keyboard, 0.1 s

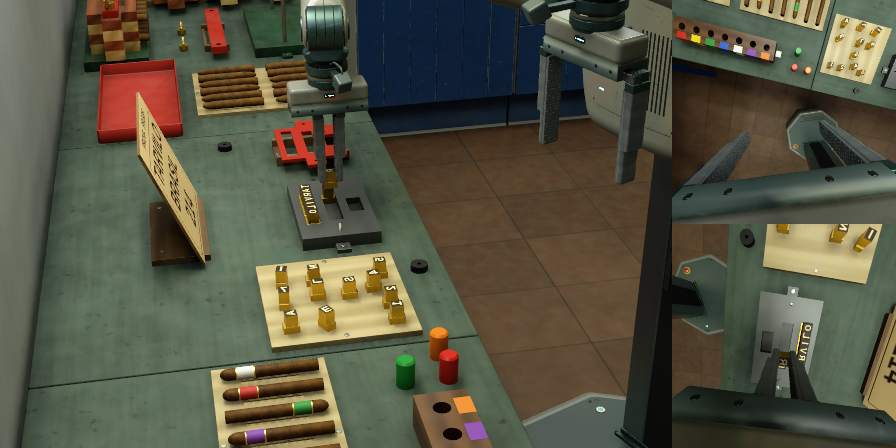R -33 838 1726, 0 100 -1, -99 0 -17, 17. L 294 595 1266, 0 100 0, -51 0 86, 128. Base. Camera 921, -1 48 88, 100 3 0

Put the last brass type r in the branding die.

R> f7 x17
